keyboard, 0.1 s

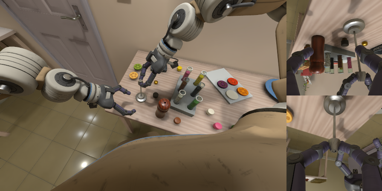R -5 323 266, -48 87 -7, 13 -1 -99, 15, tips 0 -16 146, 0 16 146. L -56 371 190, 64 74 20, -30 0 96, 74, tips 0 45 146, 0 -45 147. Base. Head -18 59. Camera 471, 0 86 51, 100 0 0

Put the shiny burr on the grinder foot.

R> f12 x15
